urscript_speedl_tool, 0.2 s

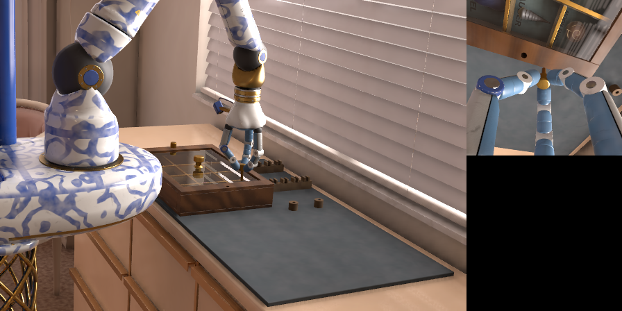R 56 496 1667, 1 100 1, 97 -1 26, 10, tips 0 -14 146, 11 6 146, -11 6 146. Base. Camera 614, 2 27 96, 100 -7 0

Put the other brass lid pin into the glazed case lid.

speedl(in_tool([-0.003, -0.116, 0.010, 0.00, 0.01, -0.04]), a=5)
rq_move(255)
set_thumb([0.000, 0.000, 0.000])
set_index([0.000, 0.000, 0.000])
set_middle([0.000, 0.000, 0.000])
set_base([0.000, 0.000, 0.00])
